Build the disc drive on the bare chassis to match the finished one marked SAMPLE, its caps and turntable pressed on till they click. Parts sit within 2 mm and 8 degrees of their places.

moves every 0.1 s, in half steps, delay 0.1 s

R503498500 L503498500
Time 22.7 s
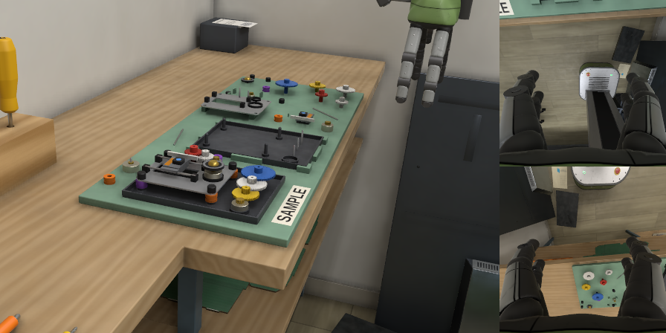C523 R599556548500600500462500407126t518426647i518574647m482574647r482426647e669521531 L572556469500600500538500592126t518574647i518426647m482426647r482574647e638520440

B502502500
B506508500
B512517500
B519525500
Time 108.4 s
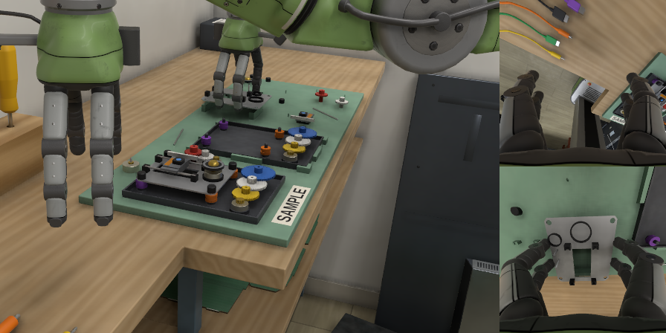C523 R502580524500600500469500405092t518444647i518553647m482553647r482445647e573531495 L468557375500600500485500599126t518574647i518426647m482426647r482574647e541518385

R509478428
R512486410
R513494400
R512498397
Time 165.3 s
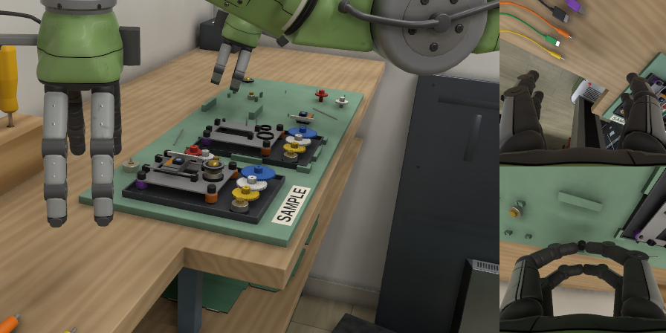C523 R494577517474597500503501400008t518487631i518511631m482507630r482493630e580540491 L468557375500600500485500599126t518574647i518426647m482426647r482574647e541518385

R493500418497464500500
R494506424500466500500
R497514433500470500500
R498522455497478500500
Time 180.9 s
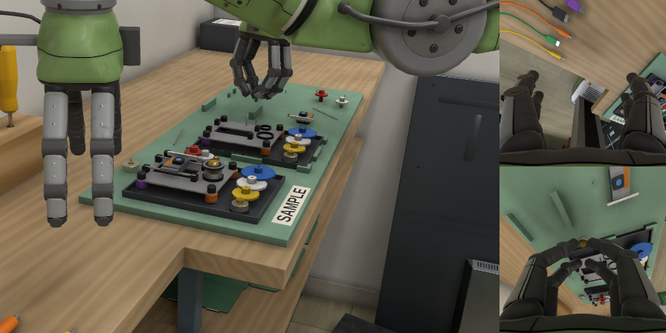C523 R510573503488599488576501435013t518487646i518515646m482510645r482491645e587535488 L468557375500600500485500599126t518574647i518426647m482426647r482574647e541518385

R507502437497534500500
R506506441497534500500
R507512447498532499500
R504520462500526500500
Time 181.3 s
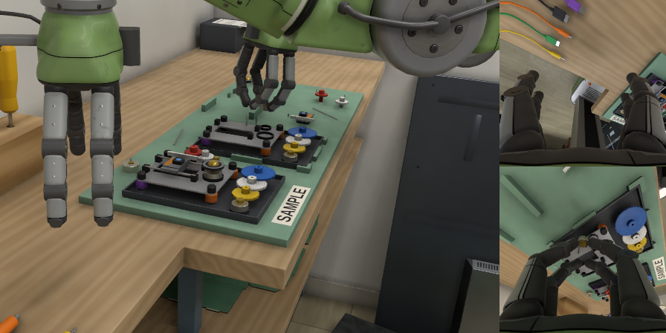C523 R511575490486598490557500418013t518487646i518515646m482510645r482491645e591539483 L468557375500600500485500599126t518574647i518426647m482426647r482574647e541518385

R502526481499518502500
R502516494
R503504500
R503500500500500500500
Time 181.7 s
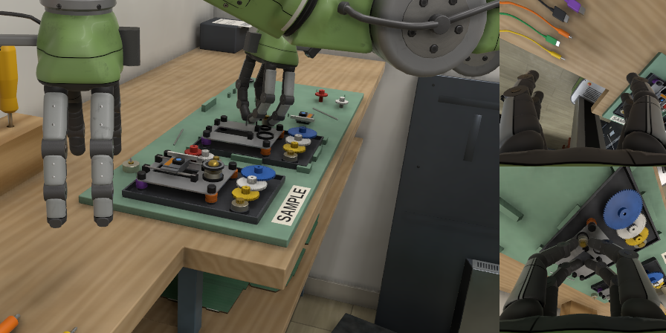C523 R511578488484598491550500414013t518487646i518515646m482510645r482491645e593541483 L468557375500600500485500599126t518574647i518426647m482426647r482574647e541518385

R503500500
hold
hold
R502500501
R502504501
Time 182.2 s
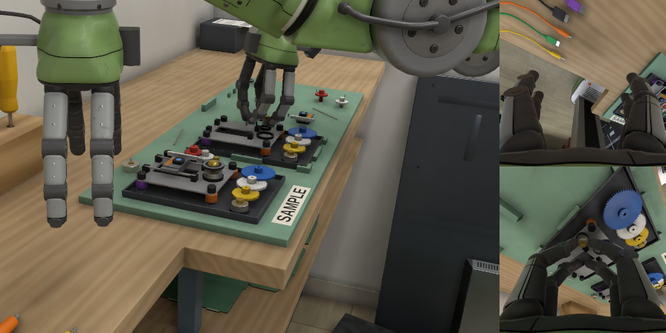C523 R511579488485598491550500414013t518487646i518515646m482510645r482491645e593542483 L468557375500600500485500599126t518574647i518426647m482426647r482574647e541518385

R502504501
R503504500
R503506500
hold
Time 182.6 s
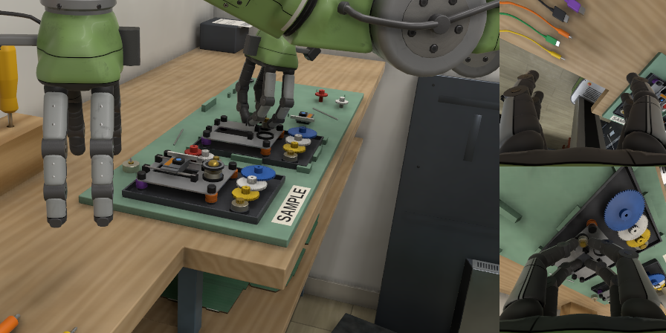C523 R511580487485598491550500414013t518487646i518515646m482510645r482491645e593542483 L468557375500600500485500599126t518574647i518426647m482426647r482574647e541518385

R502502501
hold
hold
hold
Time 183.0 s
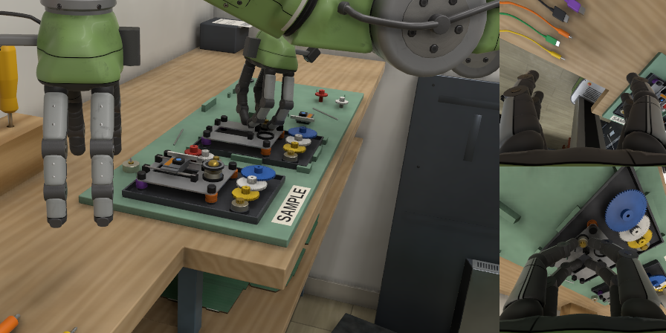C523 R511581488485598491550500414013t518487647i518515646m482510645r482491645e593542483 L468557375500600500485500599126t518574647i518426647m482426647r482574647e541518385

Ri500498500
Rt500501500i500499500
Rt500499500i500501500m500501500r500499500
R503500500t500498500m500502500r500498500
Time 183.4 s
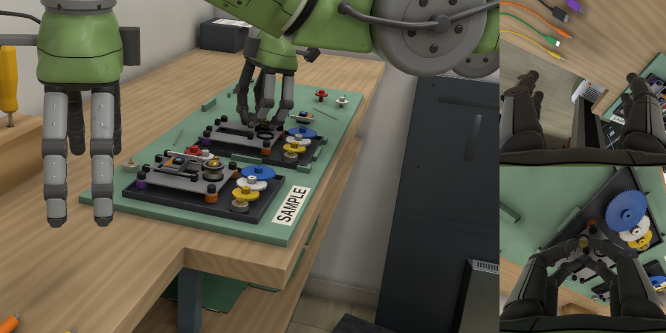C523 R511580488485598491550500414014t518486647i518516647m482510645r482491645e593542483 L468557375500600500485500599126t518574647i518426647m482426647r482574647e541518385

Rt500498500i500502500m500503500r500497500
Rt500497500i500503500m500503500r500497500
Rt500497500i500504500m500503500r500497500
hold
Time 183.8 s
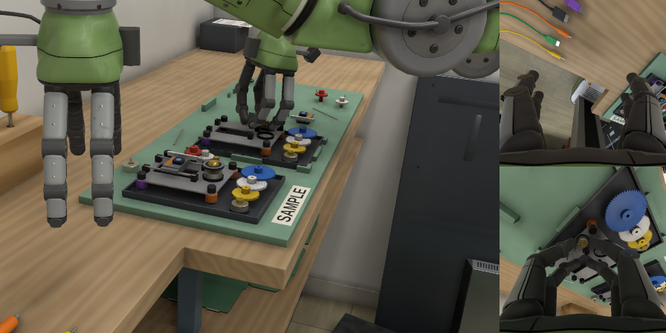C523 R511581487485598491550500414020t518483647i518519647m482514645r482488645e593542483 L468557375500600500485500599126t518574647i518426647m482426647r482574647e541518385

hold
Ri500501500
R502496501t500498500i500503500m500503500r500496500
R505476504t500495500i500506500m500507501r500491501
R510458510501500498500t500495500i500504500m500508501r500491501
R528464535501500496500i500501500m500506501r500493501
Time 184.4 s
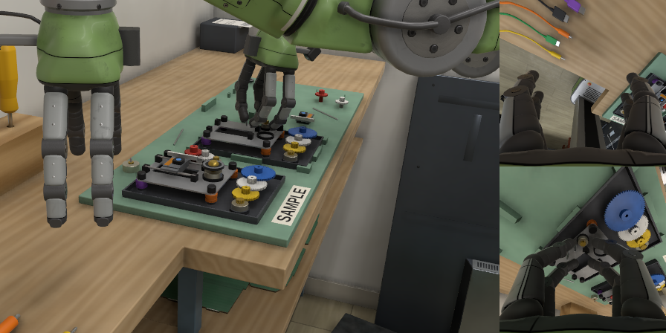C523 R511577488485598491550500414028t518479647i518523647m482518646r482482646e593540483 L468557375500600500485500599126t518574647i518426647m482426647r482574647e541518385

R548480561502500494500
R558494574505500494500
R561500581505500494500
R555502585503500492500
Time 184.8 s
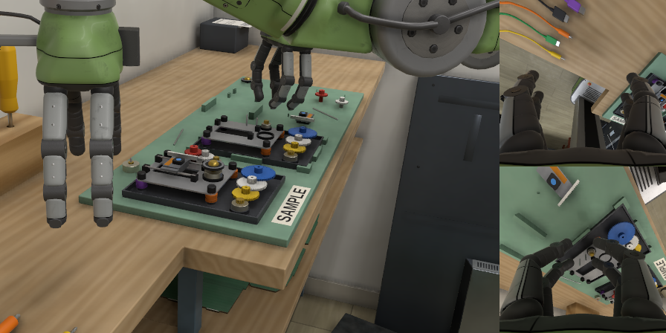C523 R522573501488599493550500414031t518477647i518523647m482523646r482477647e599538484 L468557375500600500485500599126t518574647i518426647m482426647r482574647e541518385

R551502587503500492500
R550502585506500492500
R555502585506500492500
R562502582505500494500
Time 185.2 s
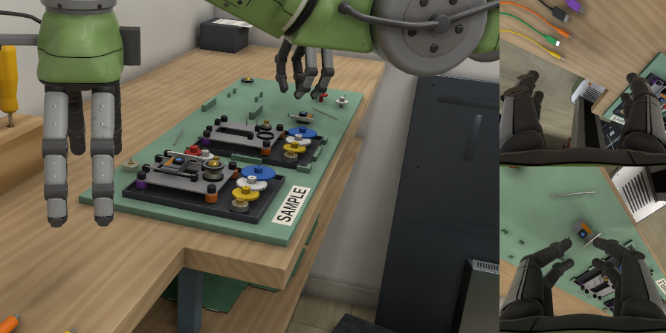C523 R533574520493600496550500414031t518477647i518523647m482523646r482477647e601535485 L468557375500600500485500599126t518574647i518426647m482426647r482574647e541518385

R568502579505500494500
R566508568506500492500
R561516551
R541526535504500495500
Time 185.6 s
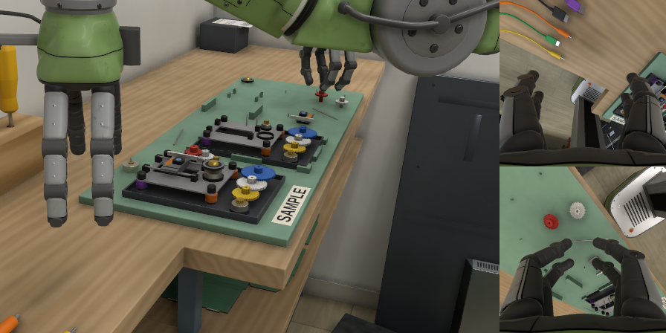C523 R547575535497600498550500414031t518477647i518523647m482523646r482477647e603534485 L468557375500600500485500599126t518574647i518426647m482426647r482574647e541518385

R522532520504500495500
R510522510
hold
hold
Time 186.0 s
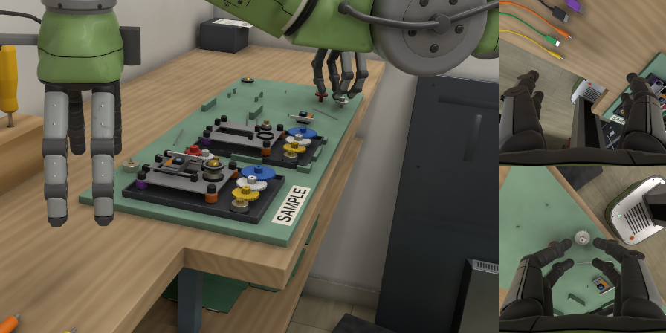C523 R552580539500600500550500414031t518477647i518523647m482523646r482477647e603536485 L468557375500600500485500599126t518574647i518426647m482426647r482574647e541518385

hold
R501510498e499514502
R501520498
R500520500
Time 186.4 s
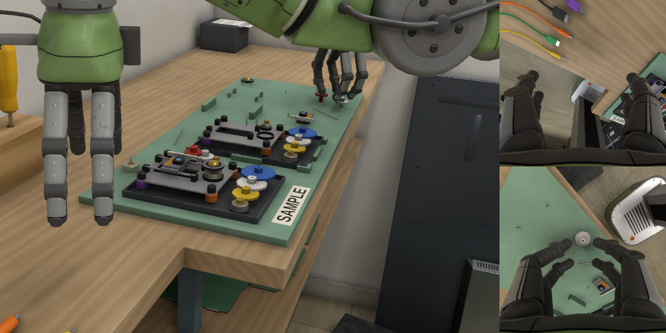C523 R552582539500600500550500414031t518477647i518523647m482523646r482477647e603538485 L468557375500600500485500599126t518574647i518426647m482426647r482574647e541519385

R500516500
R501514498
R503508500
hold
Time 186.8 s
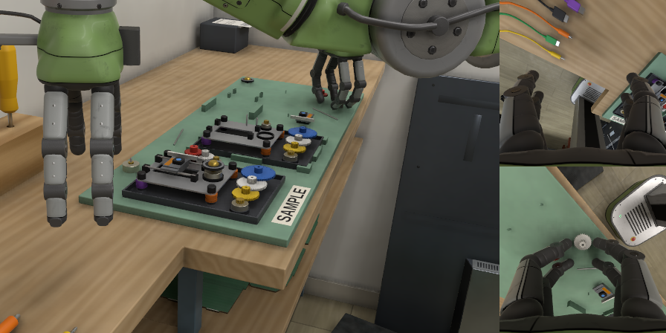C523 R551585539500600500550500414031t518477647i518523647m482523646r482477647e603539485 L468557375500600500485500599126t518574647i518426647m482426647r482574647e541519385

hold
hold
Rt500505500i500495500m500496500r500505500
hold
Rt500505500i500495500r500505500
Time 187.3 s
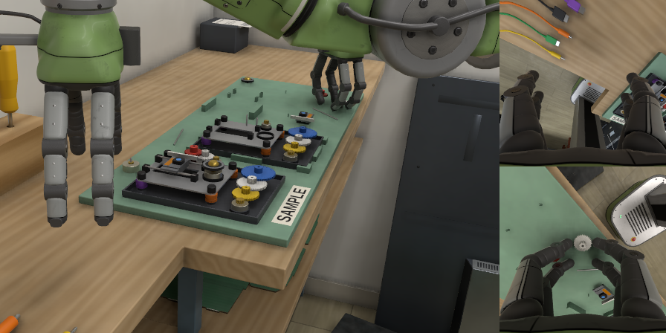C523 R551586539500600500550500414024t518480647i518520647m482520646r482480647e604539485 L468557375500600500485500599126t518574647i518426647m482426647r482574647e541519385

Rt500501500i500499500m500499500r500501500
Rt500503499i500495499m500497499r500504499
Ri500495498
R501490498t500504499i500494498m500496499r500504499
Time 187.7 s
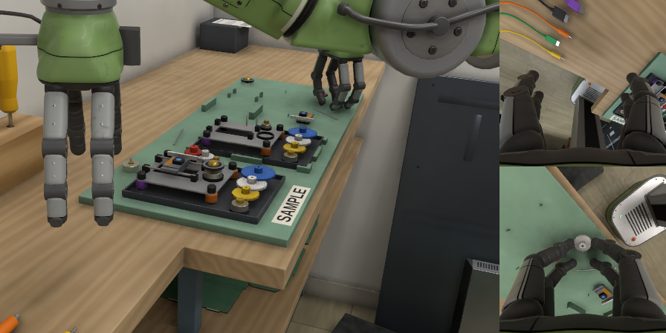C523 R551586539500600500550500414021t518481647i518519647m482518646r482484646e604539485 L468557375500600500485500599126t518574647i518426647m482426647r482574647e541519385

R500472500500504500500
R493458492500512500500i500496499
R481452479500524500500
R466458466500532500500
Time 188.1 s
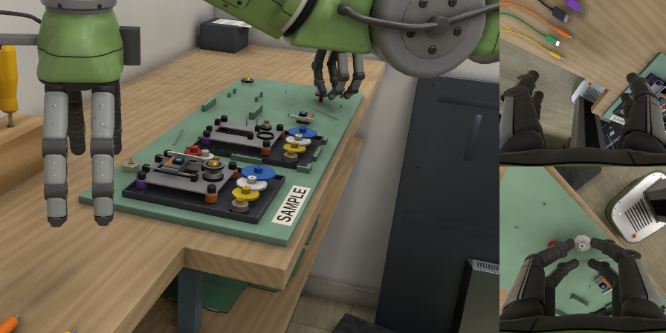C523 R549578537500600500542501409020t518482647i518518646m482515645r482486646e603536485 L468557375500600500485500599126t518574647i518426647m482426647r482574647e541519385

R456472455498536499500
R451486449498536499500
R450494447499538502500
R451498446499538502500
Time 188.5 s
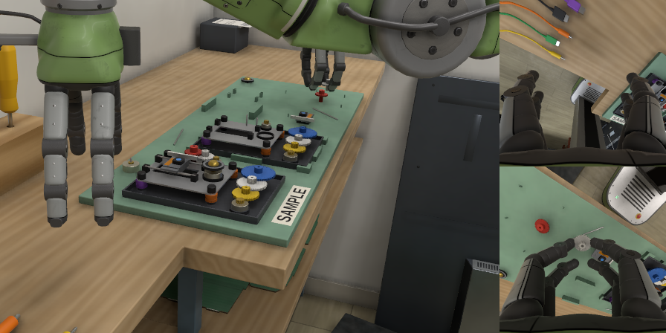C523 R538574527500600500515500401020t518482647i518518646m482515645r482486646e599536486 L468557375500600500485500599126t518574647i518426647m482426647r482574647e541519385

R453500447499536502500
R453500447499536502500
R453498447499536502500
R453498447499536502500
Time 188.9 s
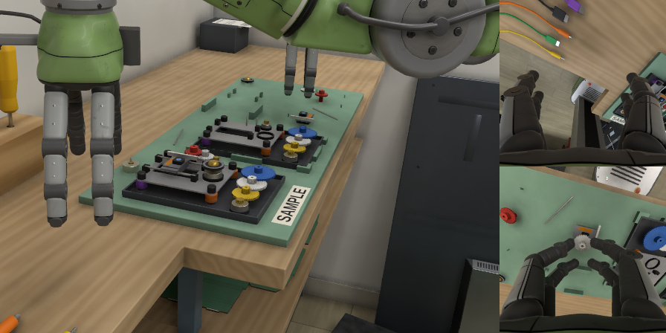C523 R527574515500600500487500401020t518482647i518518646m482515645r482486646e593538487 L468557375500600500485500599126t518574647i518426647m482426647r482574647e541519385

R453498447499536502500
R453498447499536502500
R453498447499536502500
R457498448499536502500
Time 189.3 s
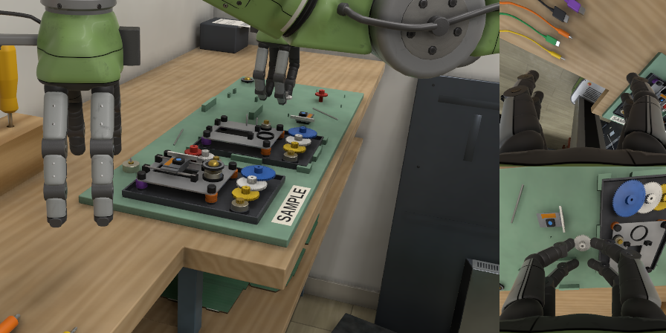C523 R516574503500600500460501408020t518482647i518518646m482515645r482486646e586539486 L468557375500600500485500599126t518574647i518426647m482426647r482574647e541519385

R460498451499534502500
R465500460499528502500
R477506471499520502500
R490508484499512502500
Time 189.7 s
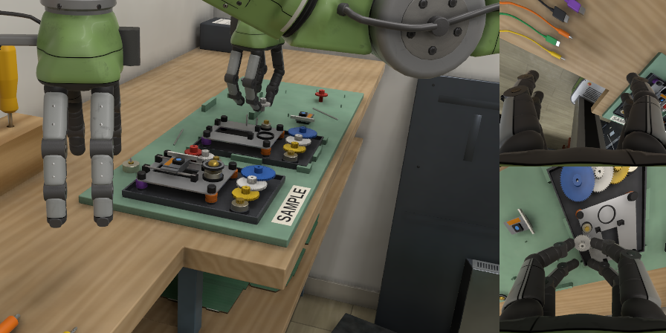C523 R508575494500600500441501419020t518482647i518518646m482515645r482486646e579540484 L468557375500600500485500599126t518574647i518426647m482426647r482574647e541519385

R497502495
hold
hold
R504500501
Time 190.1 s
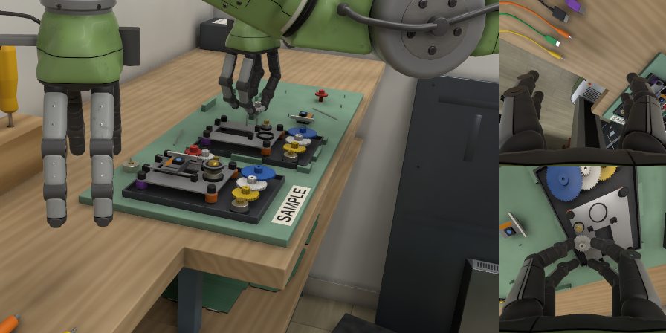C523 R507575494500600500440500420020t518482647i518518646m482515645r482486646e579540484 L468557375500600500485500599126t518574647i518426647m482426647r482574647e541519385

hold
hold
R501502498503500500500
R501504498504500498500
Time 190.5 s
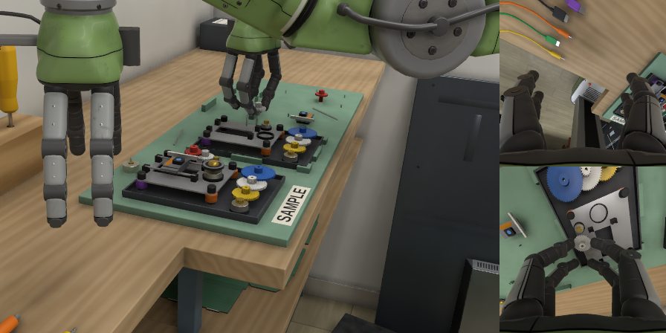C523 R507576493500600501440501420020t518482647i518518646m482515645r482486646e579541484 L468557375500600500485500599126t518574647i518426647m482426647r482574647e541519385

hold
R502502501e500492500
R502506501
R503506500
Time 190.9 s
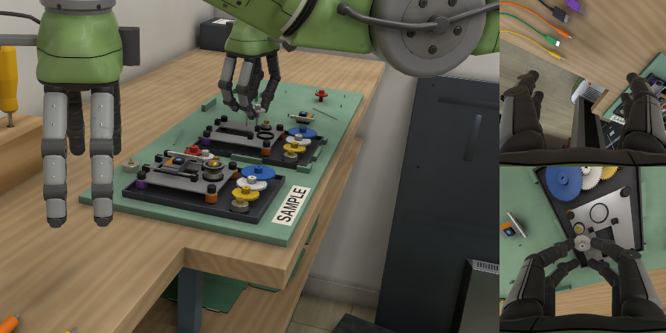C523 R507577493501600502440502420020t518482647i518518646m482515645r482486646e579540484 L468557375500600500485500599126t518574647i518426647m482426647r482574647e541518385

hold
hold
R504504501
R504510501
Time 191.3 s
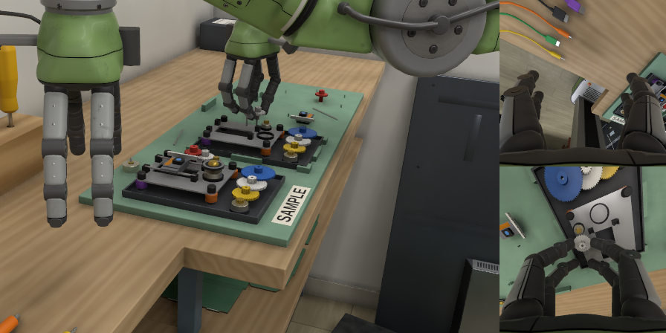C523 R507578493501600502440502420020t518482647i518518646m482515645r482486646e579541484 L468557375500600500485500599126t518574647i518426647m482426647r482574647e541518385

R502512501
R500512500
R502510501
R503506500t500503499i500497499
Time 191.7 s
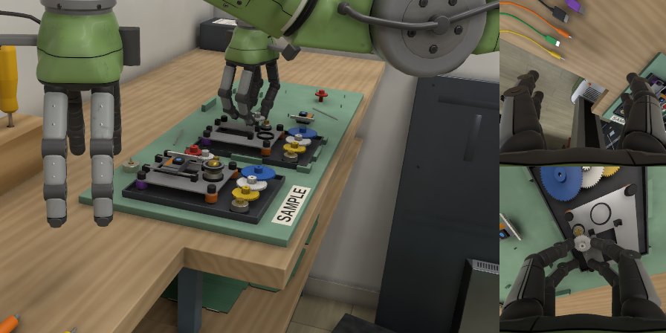C523 R507580493501600502440502420020t518482647i518518646m482515645r482486646e579542484 L468557375500600500485500599126t518574647i518426647m482426647r482574647e541518385

R503502500t500501500i500499500
Rt500499500i500501500m500501500r500499500
Rt500498500m500502500r500498500
Rt500498500i500502500m500503500r500497500
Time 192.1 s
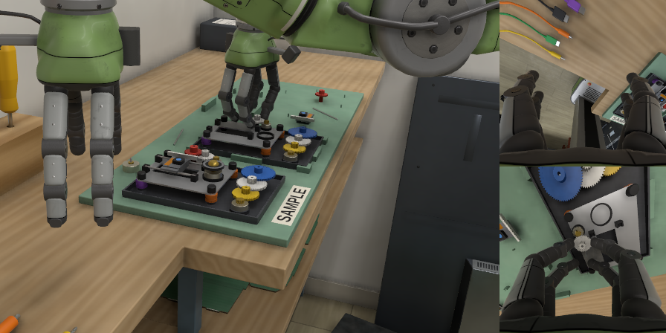C523 R507581493501600502440502420023t518481647i518519647m482516645r482485646e580542484 L468557375500600500485500599126t518574647i518426647m482426647r482574647e541518385

Rt500497500i500503500m500503500r500497500
Rm500503500r500495500
Rm500503501r500495501
R503494502t500498500i500502500m500504501r500495501
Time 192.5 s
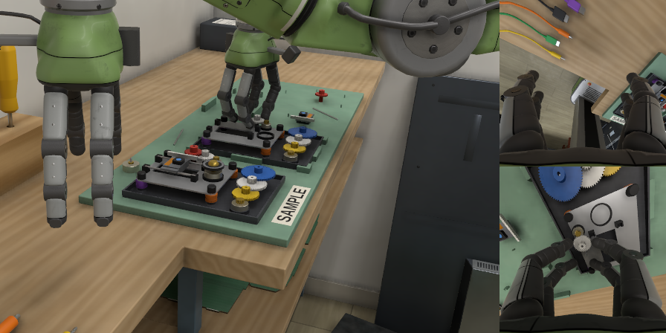C523 R507581493501600502440502420028t518478647i518522647m482519645r482480646e580542484 L468557375500600500485500599126t518574647i518426647m482426647r482574647e541518385

R505476504m500504501r500496501
R508458512
R525466540
R544484570
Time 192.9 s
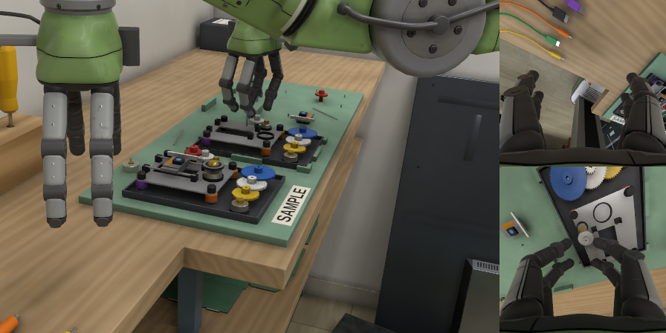C523 R509575497500600502440502420031t518476647i518523647m482523646r482477647e581539485 L468557375500600500485500599126t518574647i518426647m482426647r482574647e541518385

R551496587
R553498591
R553500591500500500500
R553500591
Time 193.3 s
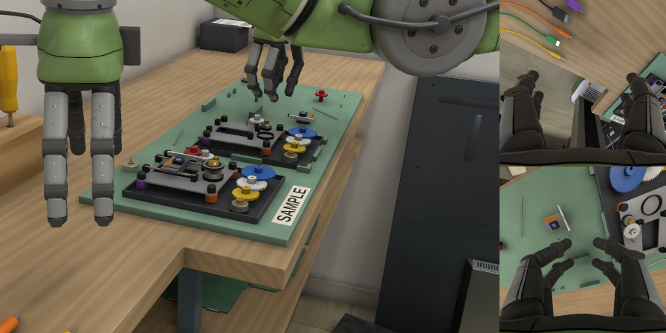C523 R521574517500600501440501420031t518476647i518523647m482523646r482477647e588539489 L468557375500600500485500599126t518574647i518426647m482426647r482574647e541518385

R552500589500500500500
R553500591
R553500591
R552500589
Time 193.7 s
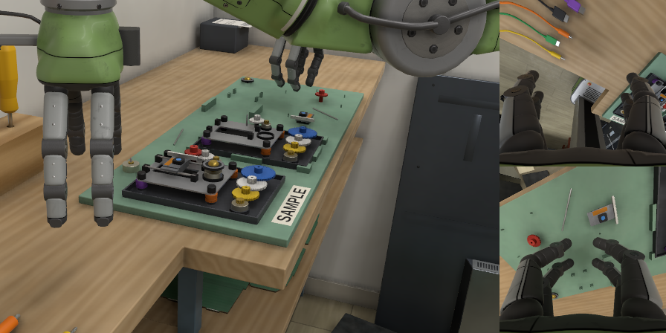C523 R533574536500600500440500420031t518476647i518523647m482523646r482477647e591538493 L468557375500600500485500599126t518574647i518426647m482426647r482574647e541518385

R548504581
R543510572500500500500
R530520549
R519526528
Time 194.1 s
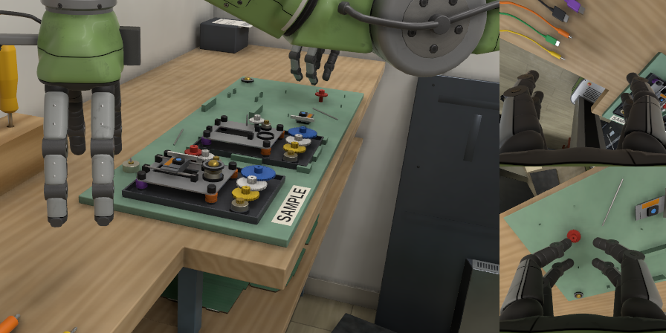C523 R541577551499600499440499420031t518476647i518523647m482523646r482477647e591538498 L468557375500600500485500599126t518574647i518426647m482426647r482574647e541518385

R508518512
hold
hold
hold
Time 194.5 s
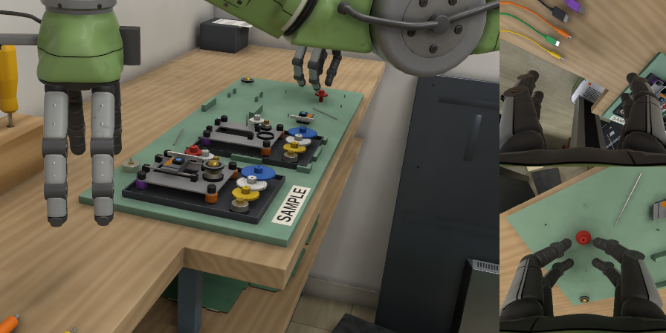C523 R542579553500600500440500420031t518476647i518523647m482523646r482477647e592539498 L468557375500600500485500599126t518574647i518426647m482426647r482574647e541518385

R501510498
R501520498
R501520498
R501518498
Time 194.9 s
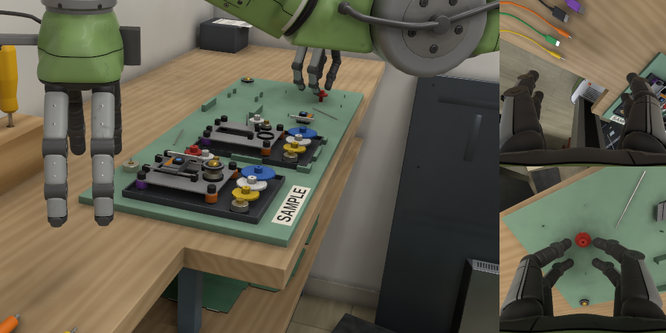C523 R542583553500600500440500420031t518476647i518523647m482523646r482477647e592541498 L468557375500600500485500599126t518574647i518426647m482426647r482574647e541518385

R503512500
R503506500
hold
hold
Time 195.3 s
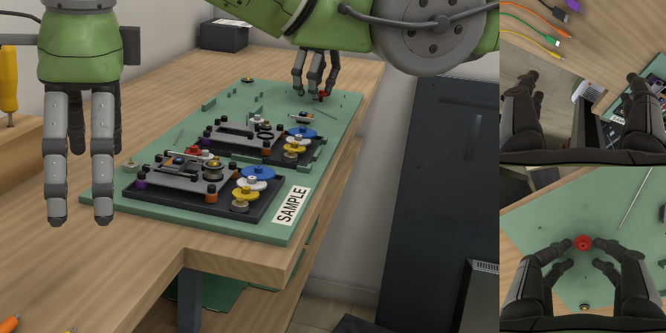C523 R542585553500600500440500420031t518476647i518523647m482523646r482477647e592542497 L468557375500600500485500599126t518574647i518426647m482426647r482574647e541518385

hold
R501500498t500506500i500495500m500496501r500505500
hold
Rt500506500i500495500m500495500r500505500
Rt500503499i500497499r500503499
Rt500504498i500495498m500494498r500505498
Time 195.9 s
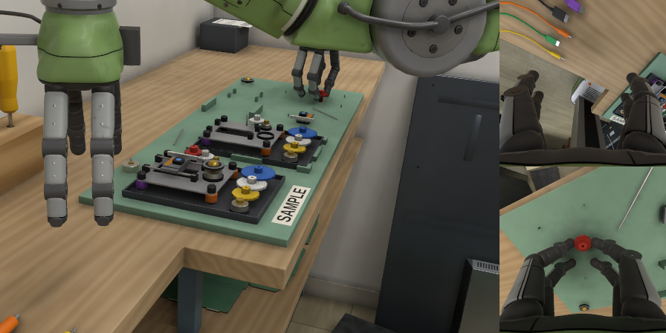C523 R542585553500600500440500420021t518482647i518519647m482519647r482481647e592542497 L468557375500600500485500599126t518574647i518426647m482426647r482574647e541518385

Rt500504498i500494498r500505498
R502490501r500504499
R502474501
R496460489500498500500
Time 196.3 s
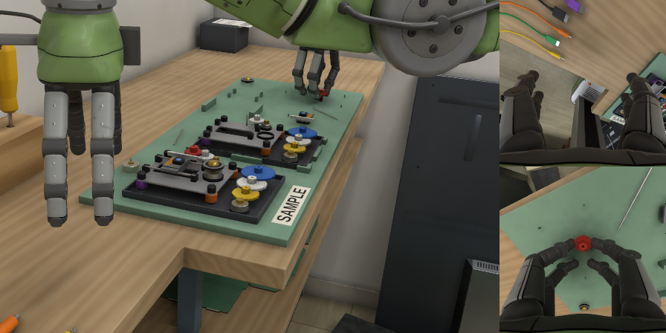C523 R542583553500600500440500420019t518483646i518518646m482514645r482486645e592541498 L468557375500600500485500599126t518574647i518426647m482426647r482574647e541518385

R484450469500494500500
R468454450500492500500
R455470431498492499500
R449486419498490499500
